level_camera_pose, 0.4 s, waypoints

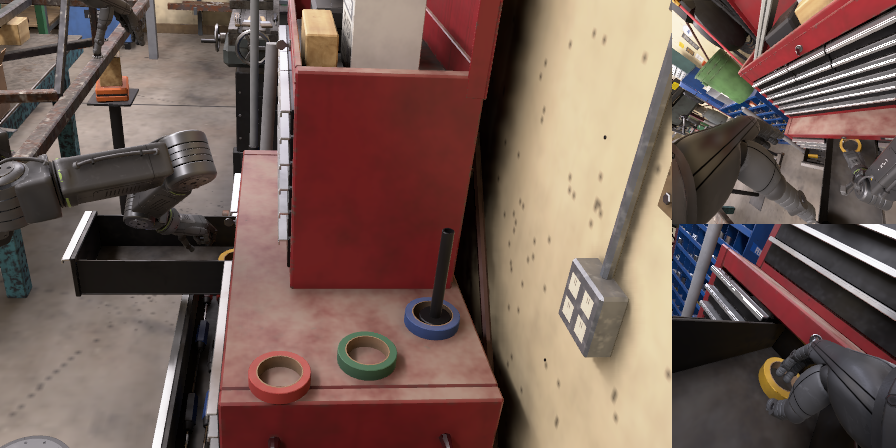R -281 879 1405, 16 96 24, 86 -25 44, 29, tips 12 19 104, 20 60 105, 6 60 105, -8 33 55, -18 33 50. L -409 389 1351, 0 100 0, -65 0 -76, 81, tips 13 10 103, 18 -89 104, 3 -90 105, -11 -90 102, -24 -88 86. Camera 955, 3 50 87, 100 -5 0
R430720601516596524586475544029t500500500i500500500m500500500r500500500l500500500 L398597588500600500435500424081t500500500i500500500m500500500r500500500l500500500

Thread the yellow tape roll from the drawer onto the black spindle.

R443731602516596524586475544029t500501500i500499500m500499500
